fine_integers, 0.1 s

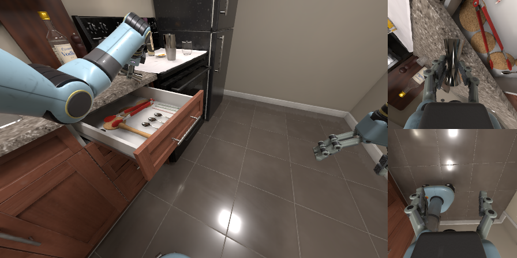R 515 -241 86, -1 0 -100, 0 -100 0, 104. L 584 584 193, 17 66 -73, -66 -48 -58, 27. Camera 150 37 384, 69 33 -64, 43 -90 0
51455,-24105,8578,31378,-2,-150,10400,58388,58432,19287,-22070,9338,1451,2747

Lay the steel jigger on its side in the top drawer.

51438,-24104,8595,31373,-1,-137,10400,57059,56224,18031,-24101,7902,-46,0
